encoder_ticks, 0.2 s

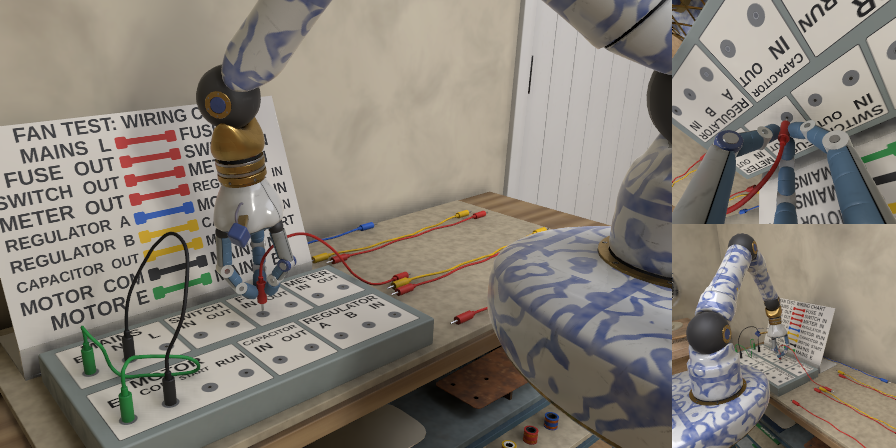R joints -35 47 -3 95 -7 43 18, 478 240 95, 0 -14 -99, 93 36 -5, 7, tips 0 -13 146, 13 6 147, -4 7 144. Torso joints 591. Base. Camera -195 664 461, 73 -60 -34, -63 -77 0
1645,2581,2016,3127,1968,2536,2248,7,0,-13,146,13,6,147,-4,7,144,591,0,0,2048

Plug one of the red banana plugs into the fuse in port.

1645,2588,2016,3126,1968,2531,2249,0,-2,-3,141,1,-2,140,3,0,138,591,0,0,2048
